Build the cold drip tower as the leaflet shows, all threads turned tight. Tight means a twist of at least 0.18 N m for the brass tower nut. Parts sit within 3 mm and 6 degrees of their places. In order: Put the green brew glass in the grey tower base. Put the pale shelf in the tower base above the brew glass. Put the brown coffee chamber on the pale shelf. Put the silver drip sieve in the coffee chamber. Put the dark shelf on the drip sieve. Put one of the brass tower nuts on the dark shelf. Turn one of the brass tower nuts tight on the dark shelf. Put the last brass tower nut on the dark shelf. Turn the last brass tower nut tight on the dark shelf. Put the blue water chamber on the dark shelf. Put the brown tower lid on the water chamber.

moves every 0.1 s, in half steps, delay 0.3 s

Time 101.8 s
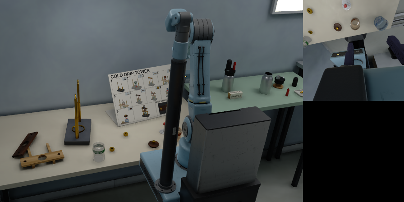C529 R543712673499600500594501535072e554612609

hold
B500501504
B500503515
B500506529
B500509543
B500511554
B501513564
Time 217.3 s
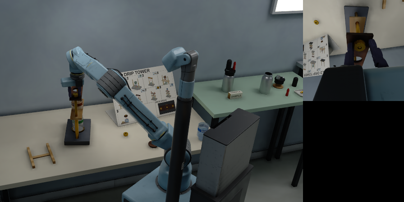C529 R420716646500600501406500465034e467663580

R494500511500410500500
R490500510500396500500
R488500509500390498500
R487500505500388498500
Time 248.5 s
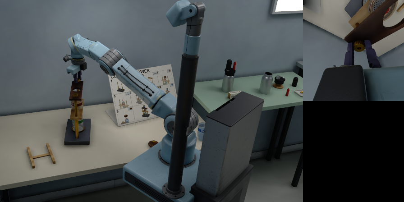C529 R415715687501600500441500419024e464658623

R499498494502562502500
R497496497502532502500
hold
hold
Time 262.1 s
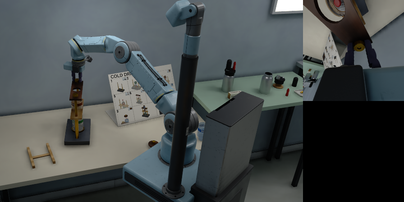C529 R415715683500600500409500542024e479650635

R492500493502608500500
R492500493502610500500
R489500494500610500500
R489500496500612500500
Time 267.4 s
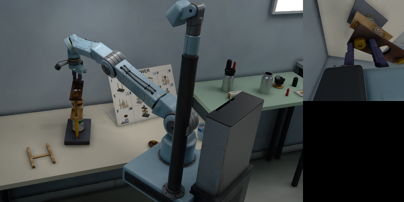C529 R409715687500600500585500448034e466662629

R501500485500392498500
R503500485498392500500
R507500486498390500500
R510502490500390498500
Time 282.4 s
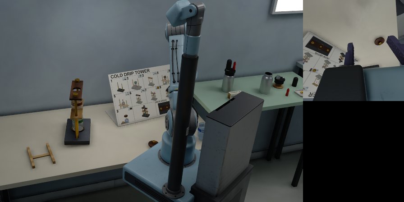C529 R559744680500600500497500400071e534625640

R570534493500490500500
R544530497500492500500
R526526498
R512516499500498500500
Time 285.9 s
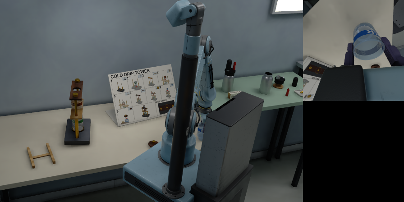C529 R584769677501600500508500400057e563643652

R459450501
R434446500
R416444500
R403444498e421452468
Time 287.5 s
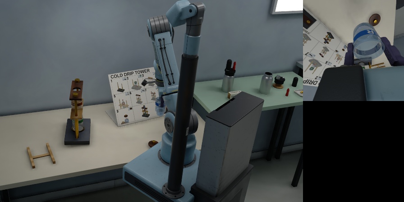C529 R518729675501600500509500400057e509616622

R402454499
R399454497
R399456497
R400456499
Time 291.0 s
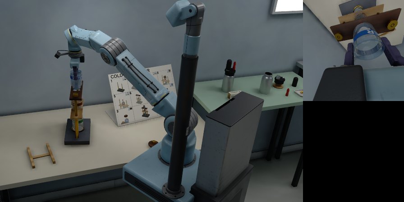C529 R414700673501600500510500401057e467641612

R500512500
R500510500
R500510500
R500510500
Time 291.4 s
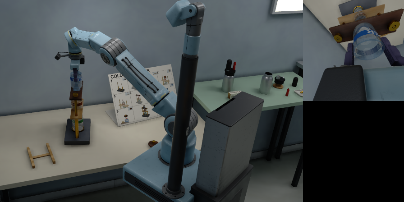C529 R414702673501600500510500401057e466642612

R500512500
R500510500
R500508500
R500506500
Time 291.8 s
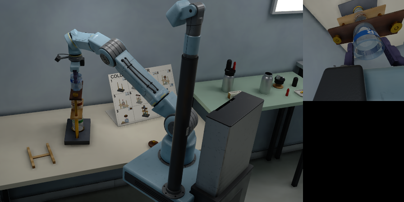C529 R414704673501600500510500401057e466642612

R500504500
R500506500
hold
hold
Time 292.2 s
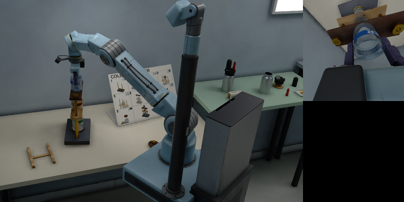C529 R414706673501600500510500401057e466642612

R500500500500500500500
hold
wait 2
R500500500500500500515
hold
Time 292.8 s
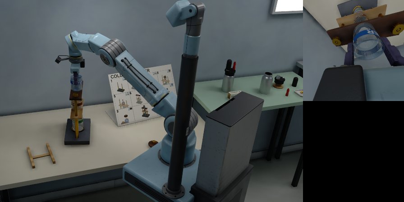C529 R414706673501600500510500401057e466642612

hold
hold
R498500502
R498498509
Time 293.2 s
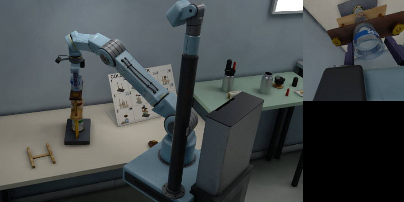C529 R414706673501600500510500401071e466642612

R500496510502500498500
R501498506
hold
hold
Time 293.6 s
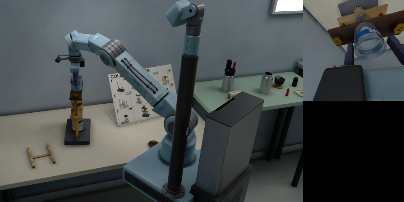C529 R414706674501600500510500401072e466643613

R500488500
R500474500
R500462500
R500458500
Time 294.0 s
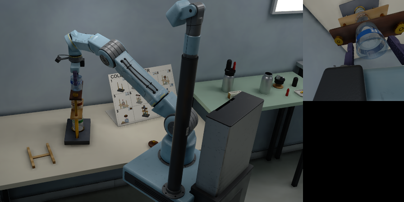C529 R414705674502600500510500401072e466644613

R508456498498494500500
R520464496496488501462
R541482491494482501500
R560502483492476502500
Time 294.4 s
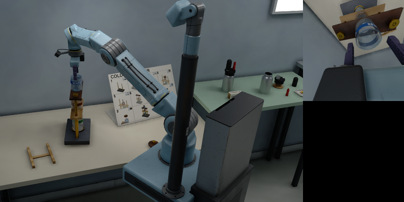C529 R414696674501600500512500401072e468641613

R575522478491470504500
R585540476489468504500
R587550477491470504500
R588556479491470504500
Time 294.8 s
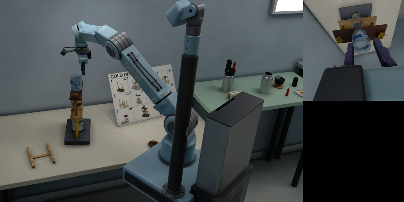C529 R424695672500600496526496404037e473634611

R585558478491470504500
R581558478491472504500
R581560476491474504500
R583560478491474506500
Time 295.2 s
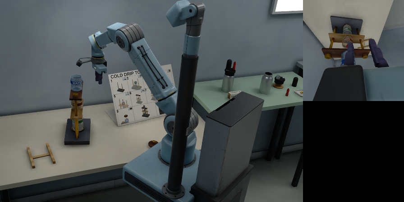C529 R443706667498599489548491413034e483623610

R582560480493472506500
R581560478493472506500
R581560476491474506500
R581560478491474508500
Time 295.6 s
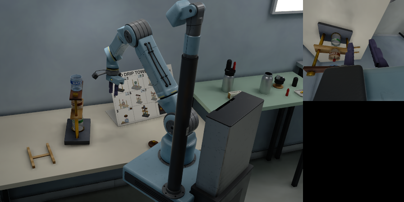C529 R464721662497598482568489428034e493619615

R581560478491472508500
R581560478491474508500
R579562479493474508500
R575564480494474510500
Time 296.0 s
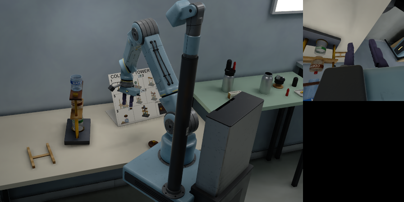C529 R479733657496597476581489442034e499620621

R575568480492474510500
R571570481494476510500
R566570482494478510500
R558570483493478508500
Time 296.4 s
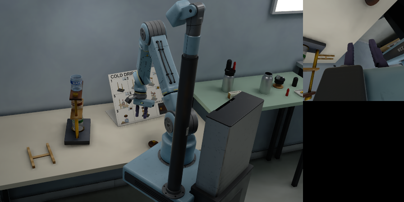C529 R499749653494595469592493462034e510627636

R543564489495482507500
R529558492497486505500
R518544496499492504500
R510534498500496502500
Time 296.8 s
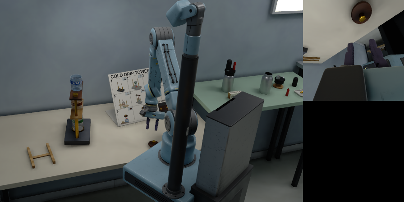C529 R511764649494593464598498478034e519638649

R504520499500498500500
R500508500
hold
R500500500500500500500
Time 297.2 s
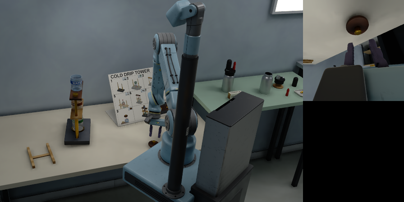C529 R514772648493593463598500482034e522644653

hold
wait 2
R500510500
R500522500
R500534500
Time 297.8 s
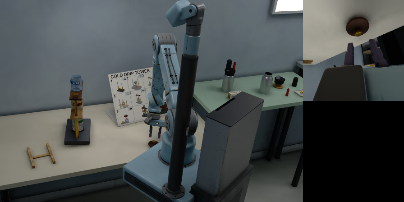C529 R514772649494593463598500483034e522645654

R502540502
R506532499
R508518498
R506506499
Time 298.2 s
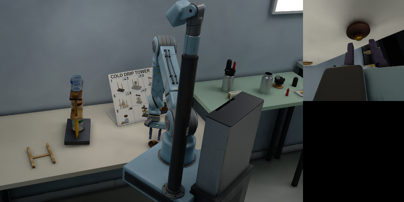C529 R514778649494593463598500483034e522651657

hold
hold
R502500500500500500466
hold
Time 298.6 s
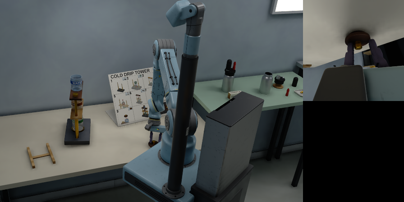C529 R515781648493593463598500483034e523653659

hold
hold
hold
hold
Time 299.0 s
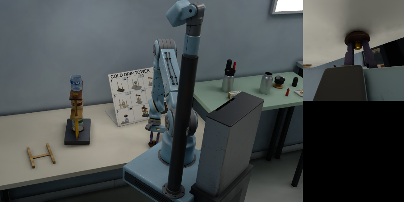C529 R515781648493593463598500483016e523653659

hold
hold
R500490500
R498474500
R494446501
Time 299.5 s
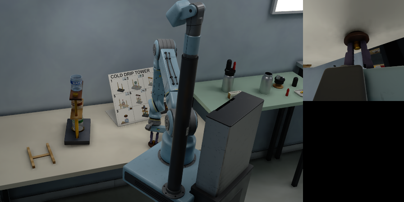C529 R515781648493593463598500483016e523653659

R488424503
R475414507500502500500
R461408510500504500500
R449408511500504500500
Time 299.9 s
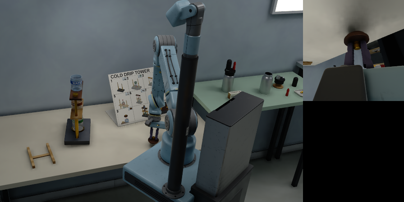C529 R514773649494593463598500482016e522647655

R441416513500504500500
R434420516500506500500
R430424517
R426426518498504500500
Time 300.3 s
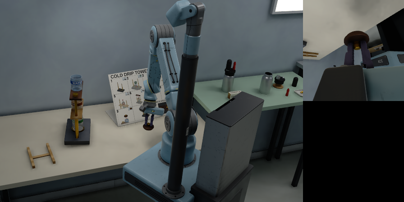C529 R503751651493593464598500479016e516628640

R422432519498506500500
R423436521500506502500
R421436521500506502500
R418436520500506500500
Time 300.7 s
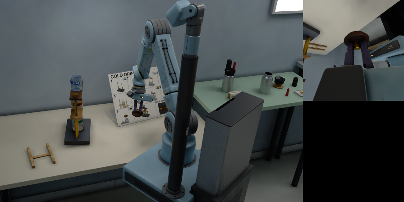C529 R487734655491593463597499476016e511621630

R418436520500504500500
R416436520500506500500
R418438520500506502500e480504494
R418440520500504502500e481506496
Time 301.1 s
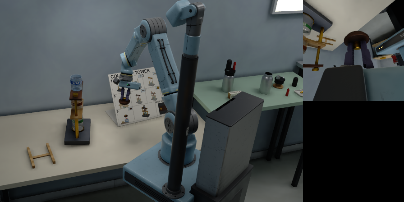C529 R470720659490593464596500472016e505619624

R418438520500506500500e475512497
R418438520500506500500
R418438520500506500500
R418442520500506502500
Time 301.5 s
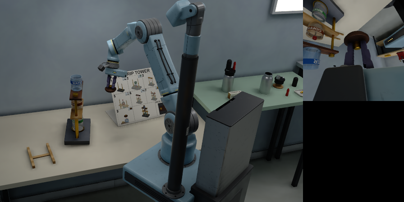C529 R452706663488593465595500468016e500620623

R414446520500506502500
R416452518500506500500
R418462520500506500500
R430482517500504502500
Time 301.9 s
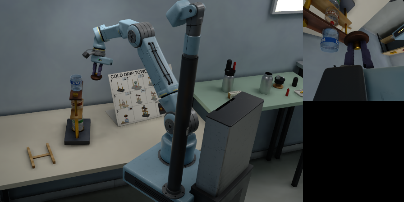C529 R436694667487593465593500464016e494625624

R442500515500504502500
R465516508
R482524504500502500500
R495518503
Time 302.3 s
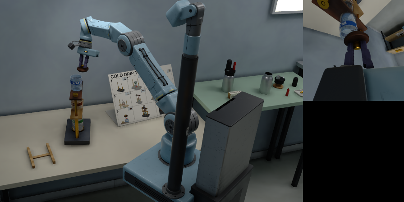C529 R418687671485593466592500460016e482640629

R498510500
hold
R500500500
hold
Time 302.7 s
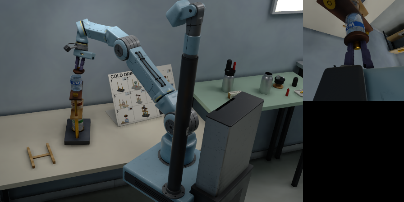C529 R415691671485593466591500459016e480643630

hold
hold
R500500500497500503500
R500500500495502503500
R502500502489502504500
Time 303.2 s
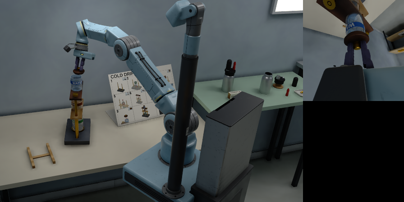C529 R415691671485593466591500459016e480643630

R502500502485500507500
R502502502487500507500
R502500500491500506500
R500500500495500503500
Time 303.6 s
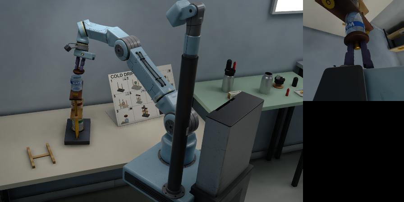C529 R415691671482590460591500459016e481645633

R500500502496500501500
hold
hold
hold
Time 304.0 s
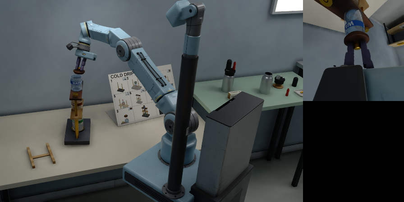C529 R416691671479587455591501459016e482646635

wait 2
R500500498
R497502497
R496502493
R494502493
R494502491
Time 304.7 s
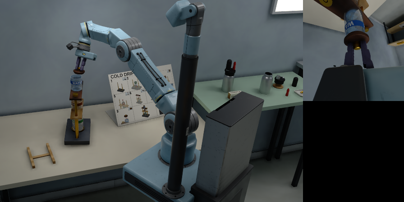C529 R416691671479586454591500459016e482646635

R494504491
R496504491
R494504493
R494504491
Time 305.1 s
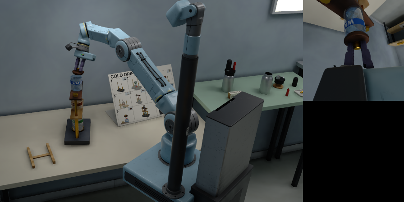C529 R415692670479586454591500459016e481646634

R494504491
R496504493
R497508495
R498510498
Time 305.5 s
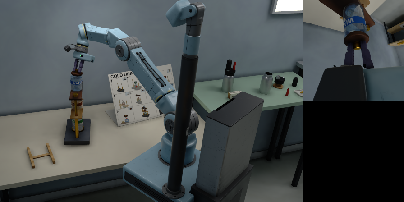C529 R413693668479586454591500459016e481645633

R498510500
R498510500
R500510500
R500508500
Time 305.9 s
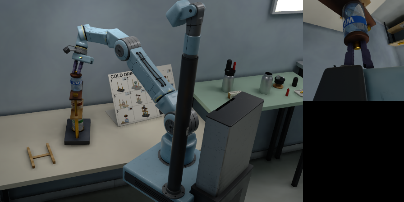C529 R413695667479586454591500459016e480645632

R500510500
R500500500
hold
hold
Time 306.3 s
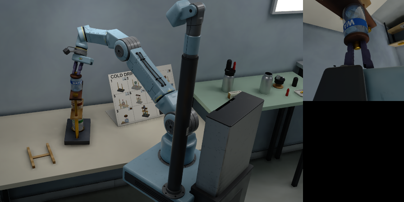C529 R412696667479587455591501459016e480645632

hold
hold
hold
R500500500500500500518
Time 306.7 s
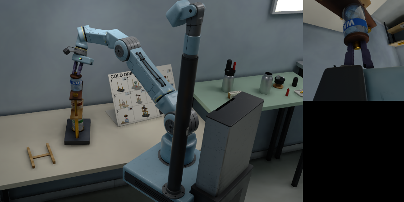C529 R412696667479586454591500459016e480645632

hold
hold
hold
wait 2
R497498503
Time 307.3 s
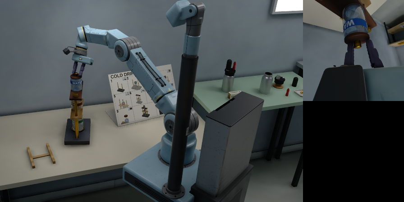C529 R412696667479586454591500459033e480645632

R493498504
R493500504
hold
R498498500
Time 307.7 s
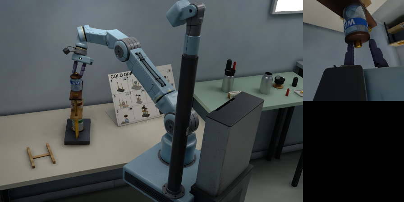C529 R412695667479586454591500459034e480646633

hold
hold
R500490500
R502476500
